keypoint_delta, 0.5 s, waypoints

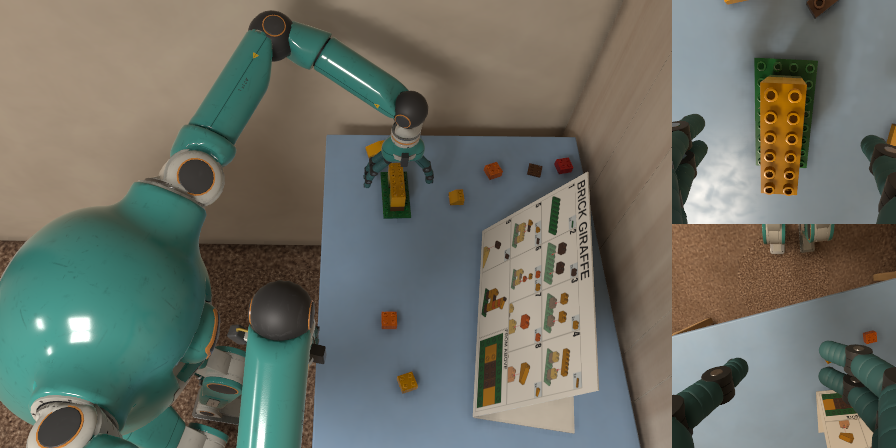R -73 898 283, 0 100 0, 22 0 97, 55, tips 0 -37 145, 12 35 146, -12 35 146. L 119 1186 828, -3 100 0, 100 3 1, 124, tips 0 71 146, 12 -70 147, -12 -70 147. Base. Camera 1253, -2 86 51, 100 2 0

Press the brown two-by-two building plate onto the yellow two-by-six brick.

R500500500499500495501500504t500499500i500500500m500500500 L515470539460498474543501531t500484499i500525499m500523499 B500500500
